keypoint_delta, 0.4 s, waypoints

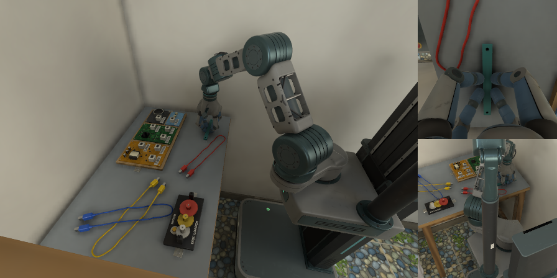R 18 579 725, 0 100 0, -54 0 84, 23, tips 0 -21 156, 21 0 157, 0 21 156, -21 0 157. Base. Camera 596, 2 67 74, 100 -3 0

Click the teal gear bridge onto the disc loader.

R498457493493500512509500487t500507497i488500494m500489495r512500495 B500500500
